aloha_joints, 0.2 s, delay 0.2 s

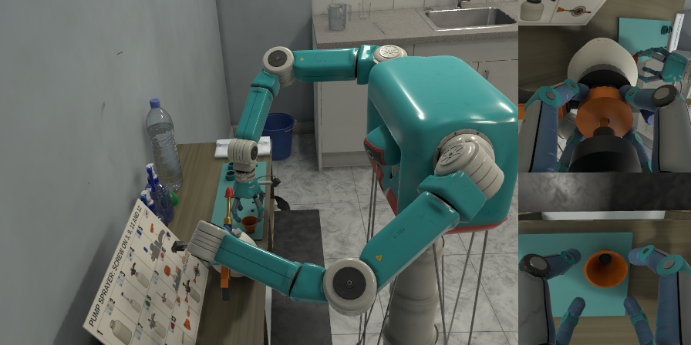R joints 87 37 -108 86 96 -54 25, 476 -156 79, 1 1 -100, 77 63 1, 68, tips 0 -41 123, 41 0 123, 0 40 123, -41 0 123. L joints 52 36 -35 72 -83 81 -21, 532 138 197, -7 -71 -70, 64 -57 51, 44, tips 0 28 122, 29 0 122, 0 -29 122, -29 0 122. Torso joints 572. Base. Camera 431 1061 981, 0 -85 -53, -100 5 -8
[0.902, 0.634, -0.615, 1.262, -1.443, 1.406, -0.365, 0.35, 0.000, 0.028, 0.122, 0.029, 0.000, 0.122, 0.000, -0.029, 0.122, -0.029, 0.000, 0.122, 1.511, 0.646, -1.878, 1.508, 1.668, -0.949, 0.428, 0.54, 0.000, -0.041, 0.123, 0.041, 0.000, 0.123, 0.000, 0.040, 0.123, -0.041, 0.000, 0.123, 0.572, 0.000, 0.000, 0.000]

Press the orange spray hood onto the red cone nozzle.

[0.900, 0.634, -0.612, 1.262, -1.438, 1.406, -0.367, 0.23, 0.000, -0.002, 0.104, -0.014, -0.001, 0.093, 0.005, 0.012, 0.097, 0.010, -0.001, 0.097, 1.497, 0.635, -1.879, 1.493, 1.660, -0.941, 0.424, 0.54, 0.000, -0.041, 0.123, 0.041, 0.000, 0.123, 0.000, 0.041, 0.123, -0.041, 0.000, 0.123, 0.572, 0.000, 0.000, 0.000]
